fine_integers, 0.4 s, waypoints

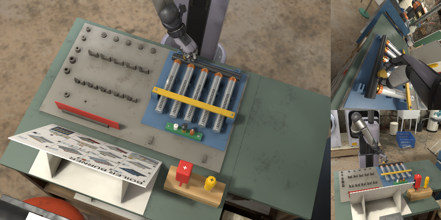R 366 60 83, 2 -1 -100, 36 93 0, 19, tips 10 22 104, 19 53 105, 4 55 105, -9 36 47. Base. Camera 1118 201 1344, -37 -11 -92, -33 94 3
36640,5968,8258,5737,30622,-133,1935,1029,2190,10428,1892,5311,10463,434,5458,10462,-879,3597,4674,0,0,0

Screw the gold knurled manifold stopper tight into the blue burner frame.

36723,5744,8140,7910,30029,-153,406,1491,4390,9732,1847,4627,10258,444,4435,10090,-876,3577,4689,-18,11,2
